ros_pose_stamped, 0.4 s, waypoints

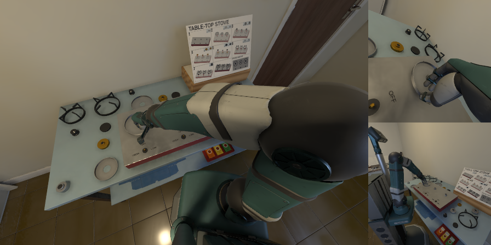R 294 417 116, 4 6 -100, 52 85 7, 14, tips 15 32 125, 21 62 125, 4 61 125. Base. Camera 9 182 658, 54 8 -84, 14 -99 0
pose: {position: {x: 0.2943, y: 0.4171, z: 0.1165}, orientation: {x: 0.268, y: 0.963, z: 0.033, w: 0.009}}
gripper: {position: 0.0144}
thumb: {thumb_x: 0.0152, thumb_y: 0.0321, thumb_z: 0.1245}
index: {index_x: 0.0213, index_y: 0.0617, index_z: 0.1251}
middle: {middle_x: 0.0036, middle_y: 0.0614, middle_z: 0.1251}
base: {forward: 0.0000, left: 0.0000, turn_left: 0.000}

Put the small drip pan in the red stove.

pose: {position: {x: 0.1506, y: 0.4954, z: 0.1182}, orientation: {x: 0.103, y: 0.994, z: 0.041, w: 0.006}}
gripper: {position: 0.0145}
thumb: {thumb_x: 0.0154, thumb_y: 0.0317, thumb_z: 0.1246}
index: {index_x: 0.0214, index_y: 0.0618, index_z: 0.1250}
middle: {middle_x: 0.0035, middle_y: 0.0619, middle_z: 0.1253}
